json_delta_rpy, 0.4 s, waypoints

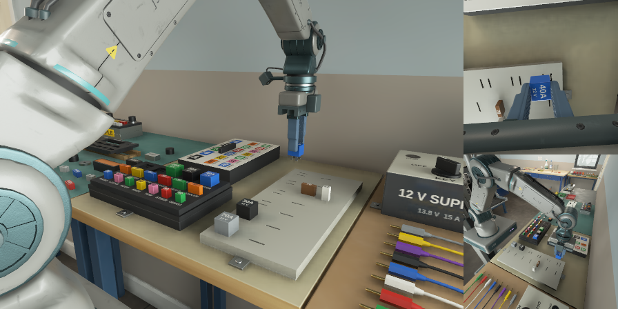R 647 -20 91, 0 0 -100, 100 1 0, 27. Base. Camera -12 -294 275, 79 54 -29, 57 -82 0

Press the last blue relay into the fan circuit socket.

{"arm": {"position": {"x": -91.1, "y": 109.7, "z": 51.8}, "rotation": {"roll": 0.0, "pitch": 0.1, "yaw": 0.0}, "grip": 0.00}}
